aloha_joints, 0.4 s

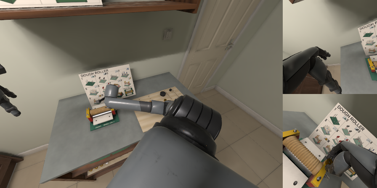R joints 10 40 -26 108 9 -75 58, 570 -285 130, 1 1 -100, 93 -36 0, 16, tips 16 31 123, 25 64 124, 6 62 124, -13 42 57. L joints 92 57 -67 92 -107 79 -124, 604 58 431, 0 0 -100, -100 0 0, 96, tips 17 13 122, 29 -106 123, 6 -107 125, -18 -107 121. Torso joints 757. Base. Head -53 47. Camera 98 -64 711, 41 -54 -73, -80 -61 0
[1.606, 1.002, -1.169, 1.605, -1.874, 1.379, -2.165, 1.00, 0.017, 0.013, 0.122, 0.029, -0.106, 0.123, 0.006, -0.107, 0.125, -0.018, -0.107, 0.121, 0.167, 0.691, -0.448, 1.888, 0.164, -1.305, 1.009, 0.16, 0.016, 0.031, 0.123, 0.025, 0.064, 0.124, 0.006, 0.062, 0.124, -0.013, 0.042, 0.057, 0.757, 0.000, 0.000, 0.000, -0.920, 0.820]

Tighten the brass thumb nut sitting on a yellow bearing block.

[1.607, 1.001, -1.168, 1.603, -1.873, 1.380, -2.166, 1.00, 0.017, 0.013, 0.122, 0.029, -0.106, 0.123, 0.006, -0.107, 0.125, -0.018, -0.107, 0.121, 0.346, 0.392, -0.451, 1.630, -0.147, -1.814, 1.609, 0.01, 0.020, 0.049, 0.117, 0.024, 0.054, 0.121, 0.006, 0.056, 0.122, -0.013, 0.043, 0.056, 0.756, 0.000, 0.000, 0.001, -0.920, 0.820]
